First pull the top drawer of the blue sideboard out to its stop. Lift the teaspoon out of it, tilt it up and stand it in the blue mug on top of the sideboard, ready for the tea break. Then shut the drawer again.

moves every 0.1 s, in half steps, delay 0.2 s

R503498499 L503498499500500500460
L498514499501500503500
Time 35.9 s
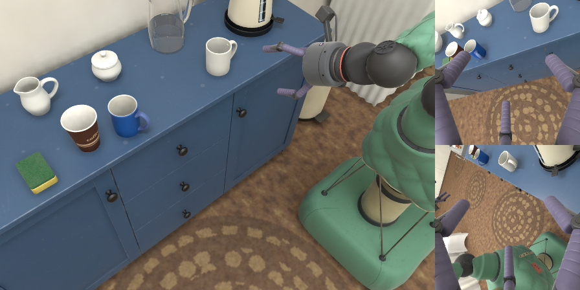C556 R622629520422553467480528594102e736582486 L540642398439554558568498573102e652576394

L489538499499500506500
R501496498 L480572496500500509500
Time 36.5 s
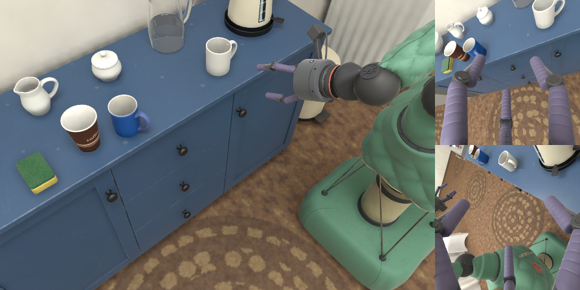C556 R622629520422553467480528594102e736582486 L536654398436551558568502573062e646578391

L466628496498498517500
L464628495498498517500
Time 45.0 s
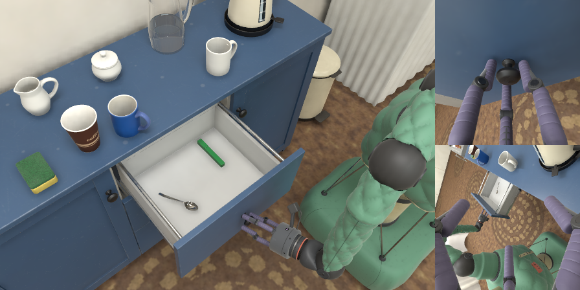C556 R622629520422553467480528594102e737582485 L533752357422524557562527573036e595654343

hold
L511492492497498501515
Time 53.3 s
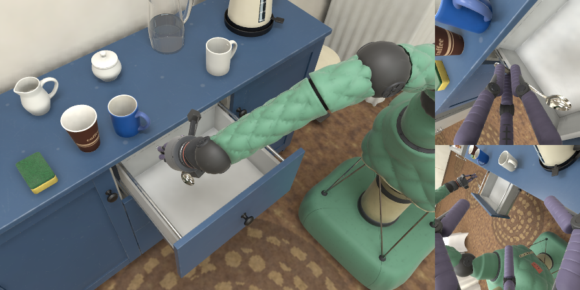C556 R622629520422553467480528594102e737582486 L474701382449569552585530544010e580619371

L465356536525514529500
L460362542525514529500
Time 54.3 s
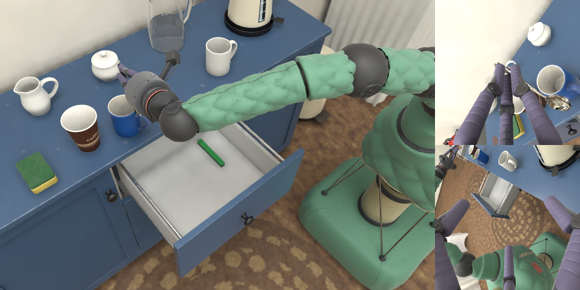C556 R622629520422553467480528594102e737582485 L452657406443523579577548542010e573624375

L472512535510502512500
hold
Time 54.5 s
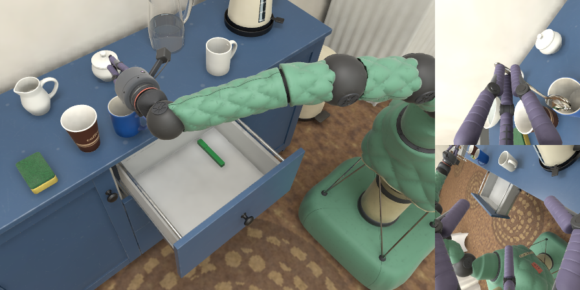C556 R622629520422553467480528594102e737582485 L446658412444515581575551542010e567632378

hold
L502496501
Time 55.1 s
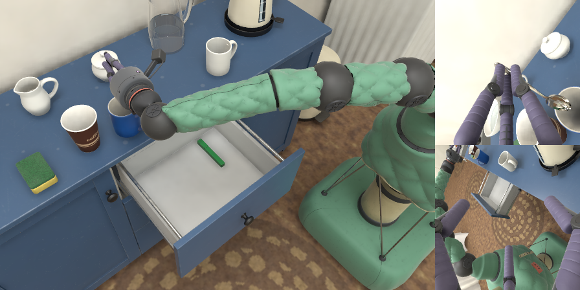C556 R622629520422553467480528594102e737582485 L444659415444511582573552544010e563639380

L499560502
L499596502
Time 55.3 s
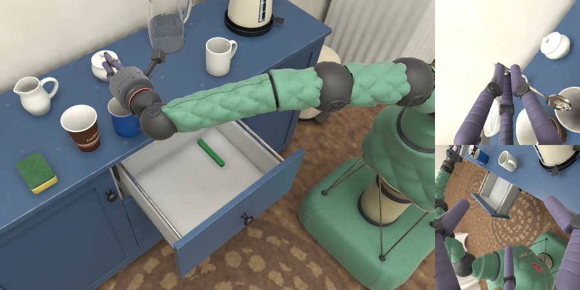C556 R622629520422553467480528594102e737582485 L443659415444511582573552544010e563639380

L499608502
L502600501
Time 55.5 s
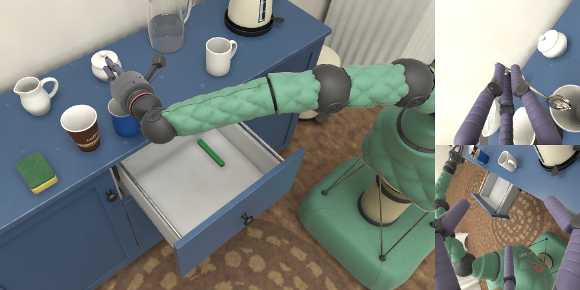C556 R622629520422553467480528594102e737582485 L443665416444511582574552544010e563641380

L502586501
L503564499
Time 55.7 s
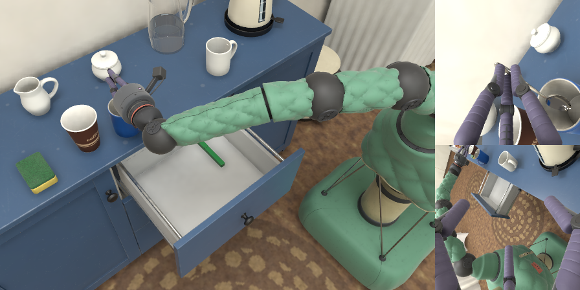C556 R622629520422553467480528594102e737582485 L443675416444511582573552544010e562646380

L503548499500500500515
L503526499500500500506
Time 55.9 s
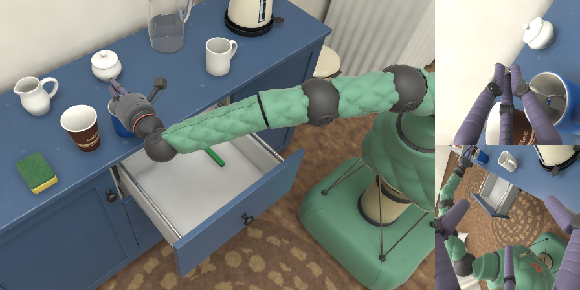C556 R622629520422553467480528594102e737582485 L443682416444511582573552544010e561651380

hold
hold
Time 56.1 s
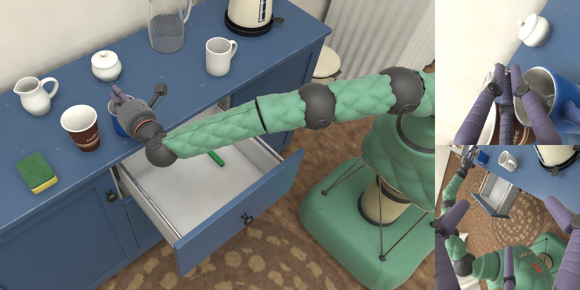C556 R622629520422553467480528594102e737582485 L443686416444511582573552544010e560654380

hold
hold
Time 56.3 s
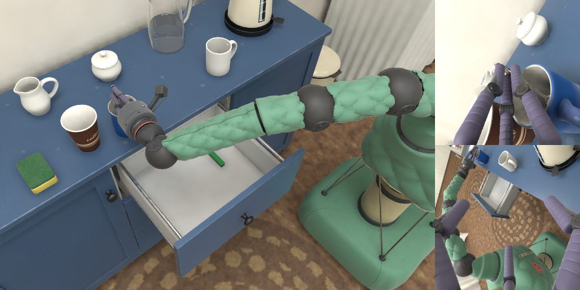C556 R622629520422553467480528594102e737582485 L443687416444511582573552544013e560656380

hold
L504496500
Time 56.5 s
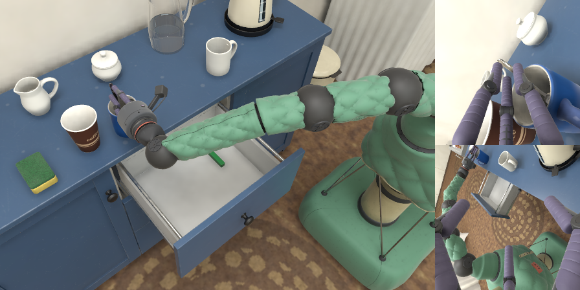C556 R622629520422553467480528594102e737582485 L443687416444511582573552544016e560656380

hold
hold
hold
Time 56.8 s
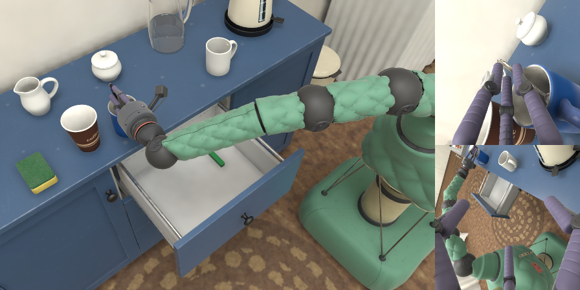C556 R622629520422553467480528594102e737582485 L443687416444511582573552544016e560656380

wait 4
L520480479496498498500
L540468453496498495500
L565460423492498494500
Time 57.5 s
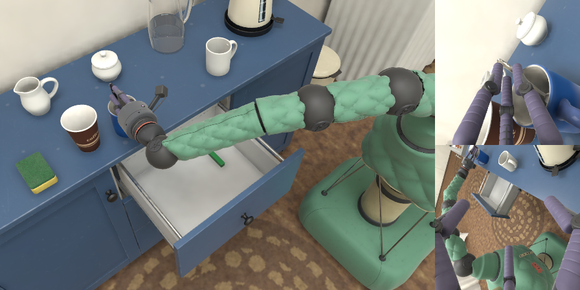C556 R622629520422553467480528594102e737582485 L443687416444511582573552544016e560655380

L582466408491498491500
L591478399490498488500
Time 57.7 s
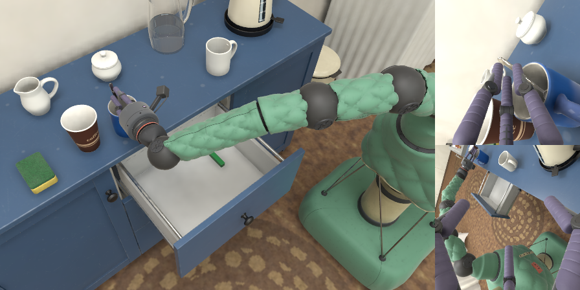C556 R622629520422553467480528594102e737582485 L444687414443512582574552544016e562651378

L597488397490498488500
L600498396490498488500
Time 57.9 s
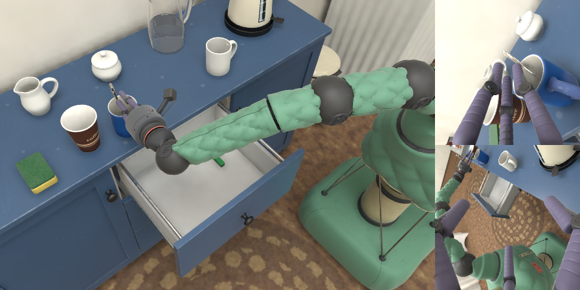C556 R622629520422553467480528594102e737582485 L451683406443515580574551543016e566642374

L601506397489498490500
L603510398489498490500
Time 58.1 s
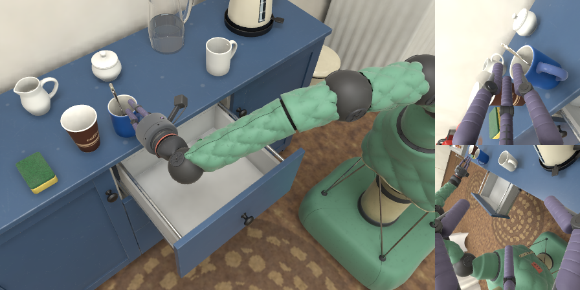C556 R622629520422553467480528594102e737582485 L458682397442519579575550543016e571635370

L604514401489498490500
L607520405490498488500
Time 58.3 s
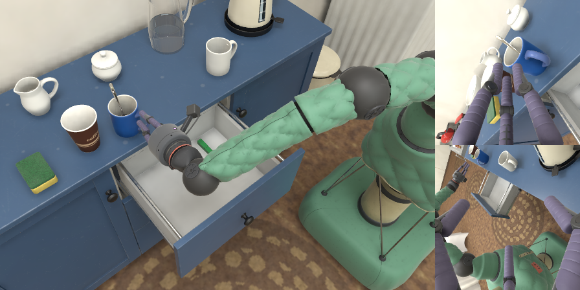C556 R622629520422553467480528594102e737582485 L466682388442523578576549542016e576629367

L608524405490498488500
L611528409489500490500
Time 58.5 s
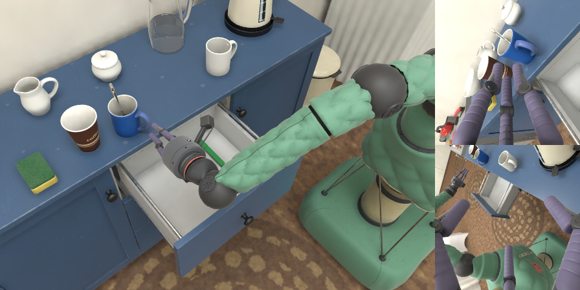C556 R622629520422553467480528594102e737582486 L474684380442527577577548542016e581625364

L611532414489500490500
L613536419489500490500
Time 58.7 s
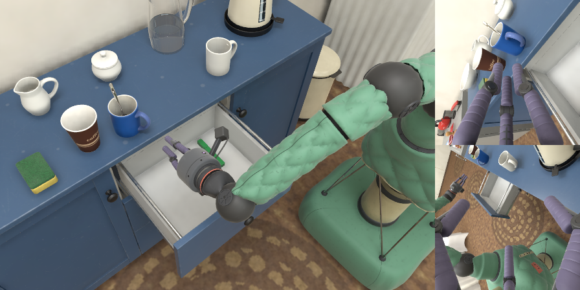C556 R622629520422553467480528594102e736582486 L481685374442530576578547541016e585622361

L615542423489498487500
L617548428489498487500
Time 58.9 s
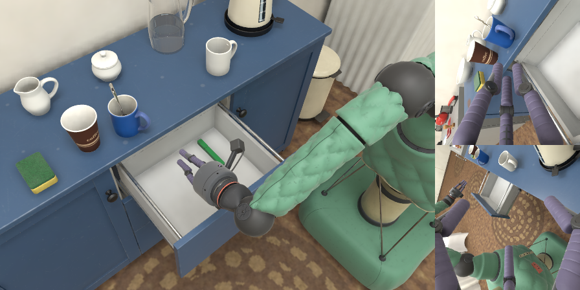C556 R622629520422553467480528594102e736582486 L492688365443535574579546540016e589620359

L614558433486498488500
L611572443486498488500
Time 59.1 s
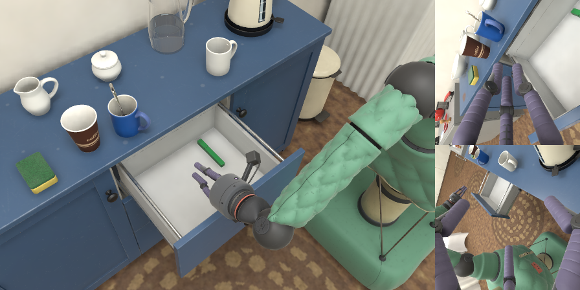C556 R622629520422553467480528594102e736582486 L501692358443539573581545539016e593618357

L603584450482500486500
L591602460482500484500
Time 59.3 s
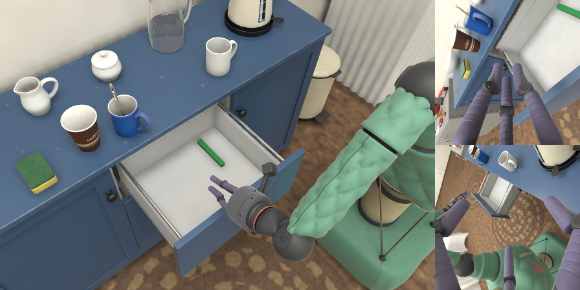C556 R622629520422553467480528594102e736582486 L510697352444543571582543538016e596616355

L573614468478500482500
L551622484476498481500
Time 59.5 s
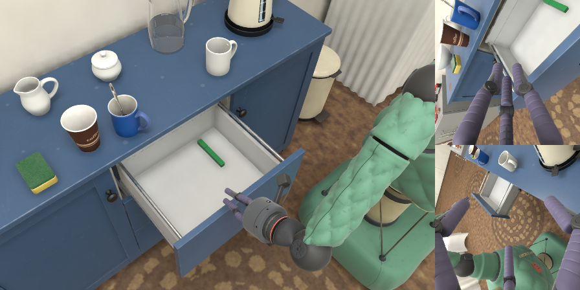C556 R622629520422553467480528594102e736582486 L517701349444547569582543538016e598617354

L531618496474498482500
L511598508474498482500
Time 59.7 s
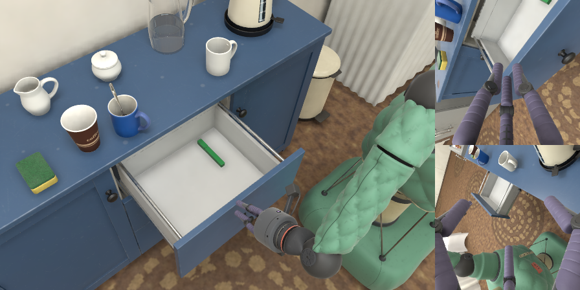C556 R622629520422553467480528594102e736582486 L525712345447554565585540535016e599618352

L495570518474500482500
L482538526479500484500
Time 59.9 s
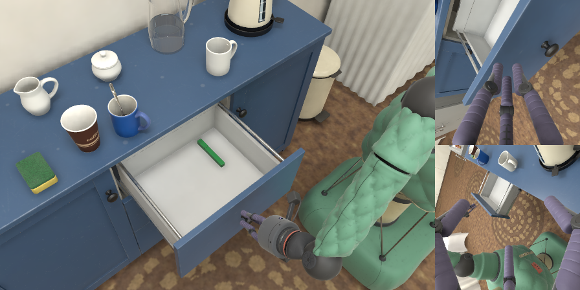C556 R622629520422553467480528594102e736582486 L528723344450562561587538533016e598621351

L474516536485500490500
L461502549
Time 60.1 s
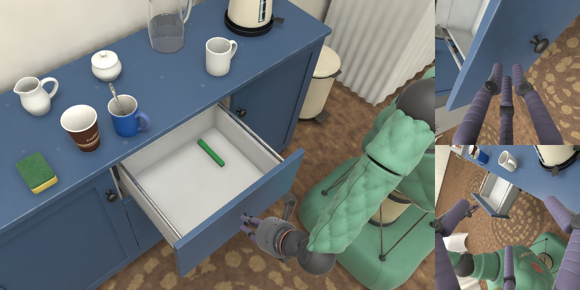C556 R622629520422553467480528594102e736582486 L528730345453568556588536530016e597622352

L448498565496500498500
L431496584498500499500
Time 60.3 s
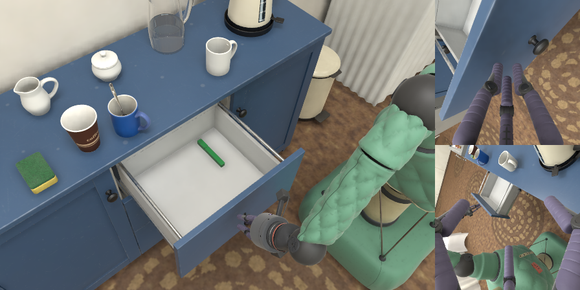C556 R622629520422553467480528594102e736582486 L526733348456573553590534528016e595622354

L415500602
L407500612
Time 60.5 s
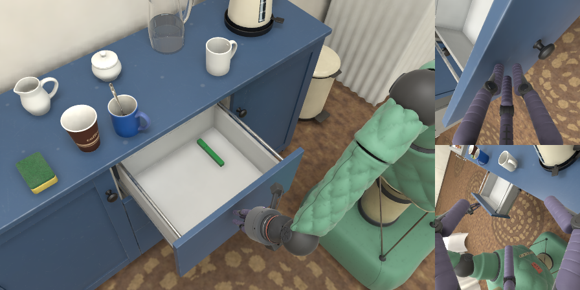C556 R622629520422553467480528594102e736582486 L523732352456574551590534528015e594621356

L407500614
L407498612
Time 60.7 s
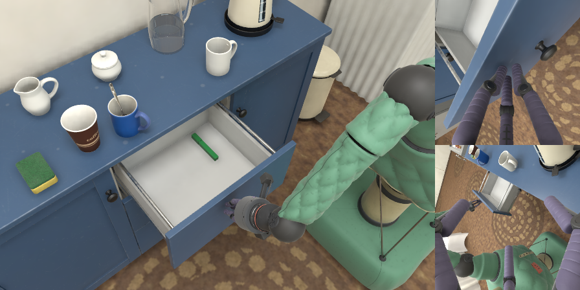C556 R622629520422553467480528594102e736582486 L516732360457574551590534527014e591621360

L408496610
L408496610
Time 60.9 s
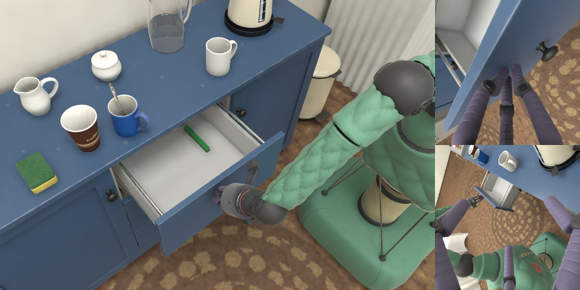C556 R622629520422553467480528594102e736582486 L510733367457574551590534527014e588622363

L408494610
L408494610
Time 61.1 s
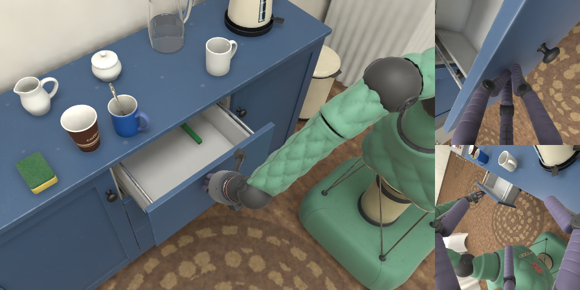C556 R622629520422553467480528594102e736582486 L501733378457575551590533527013e584624367

L413494606
L424494593
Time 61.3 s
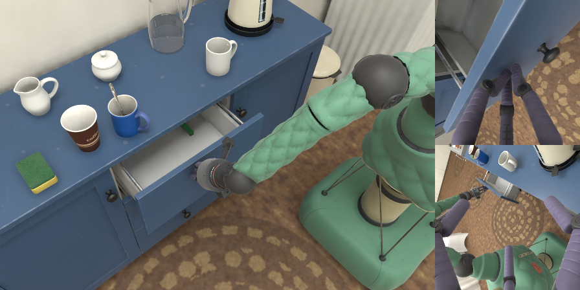C556 R622629520422553467480528594102e736582486 L493733387457575551590533527013e580626370

L438494576
L454494557
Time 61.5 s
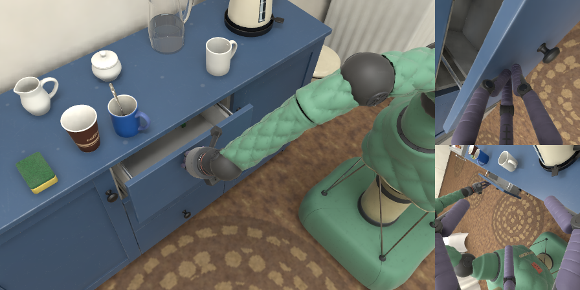C556 R622629520422553467480528594102e736582486 L486733396457575551590533527013e576628374

L468494540
L481494524
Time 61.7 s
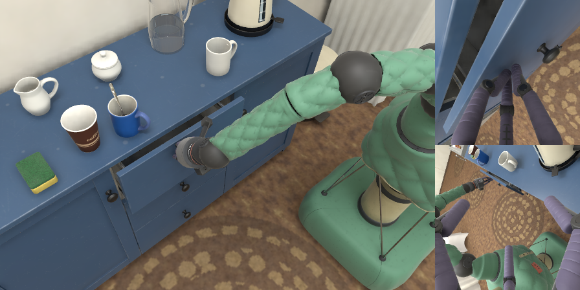C556 R622629520422553467480528594102e737582485 L480733403457575551590533527013e573630378

hold
hold
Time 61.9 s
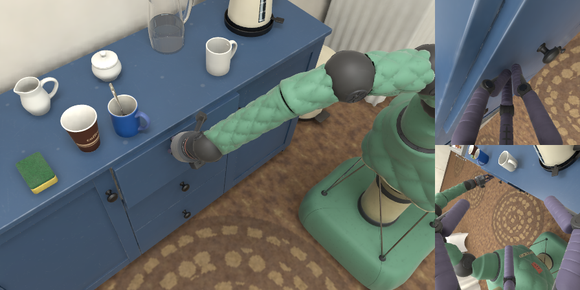C556 R622629520422553467480528594102e737582485 L477733407457575551590533527013e571632380

hold
L503496499
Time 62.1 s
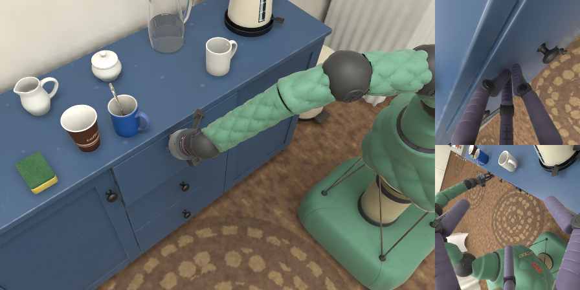C556 R622629520422553467480528594102e737582485 L475733409457574551590533527013e570632380

hold
hold
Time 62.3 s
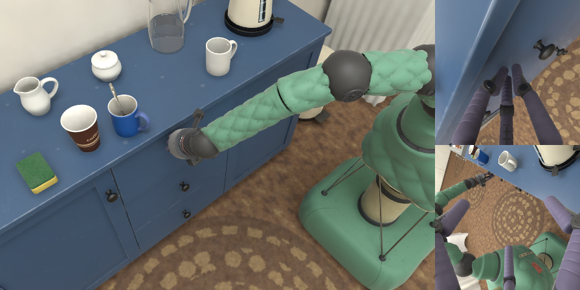C556 R622629520422553467480528594102e737582485 L475733409457574551590534527015e570632380

hold
hold
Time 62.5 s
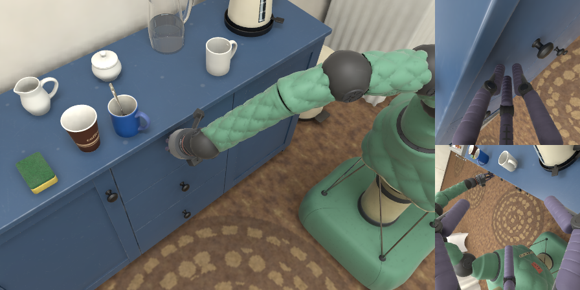C556 R622629520422553467480528594102e737582485 L475733409457574551590534527016e570632380

L503498499
hold
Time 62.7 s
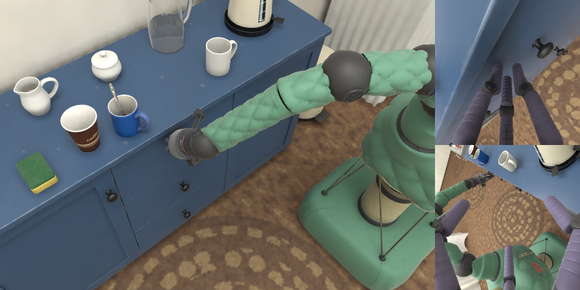C556 R622629520422553467480528594102e737582485 L475733409457574551590534527016e570632380

hold
L517488480
L535480460500500500540
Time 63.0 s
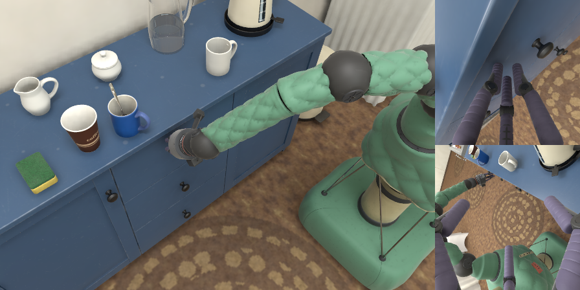C556 R622629520422553467480528594102e737582485 L475733409457574551590534527016e570633380

L556466437500500500540
L567456424500500500540
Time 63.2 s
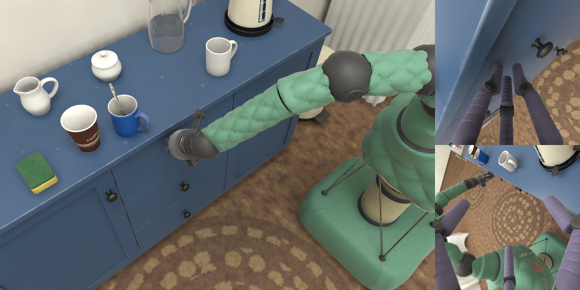C556 R622629520422553467480528594102e737582485 L476733408457574551590533527016e570632380

L571452420500500500540
L567452424500500500540
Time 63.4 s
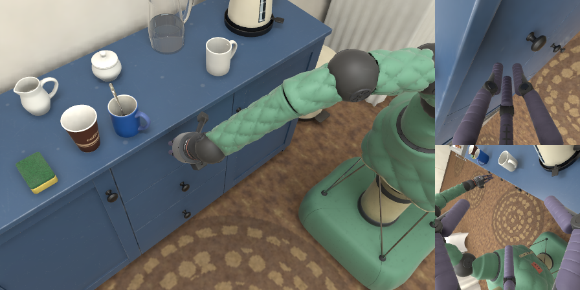C556 R622629520422553467480528594102e737582485 L479731403457574551590534527016e573629378

L557460439500500500540
L542468454500502500540
